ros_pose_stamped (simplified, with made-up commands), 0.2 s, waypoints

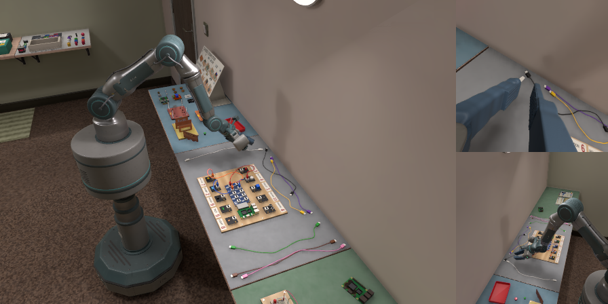R 550 -432 87, 71 -33 -62, -25 -94 21, 22. Base. Camera -499 -1428 1063, 54 60 -58, 73 -68 -3
pose: {position: {x: 0.5503, y: -0.4324, z: 0.0875}, orientation: {x: 0.898, y: -0.073, z: 0.408, w: 0.150}}
gripper: {position: 0.0222}
base: {forward: 0.0000, left: 0.0000, turn_left: 0.000}

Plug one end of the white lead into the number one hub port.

pose: {position: {x: 0.5855, y: -0.4382, z: 0.0611}, orientation: {x: 0.863, y: -0.072, z: 0.474, w: 0.158}}
base: {forward: 0.0000, left: 0.0001, turn_left: 0.000}
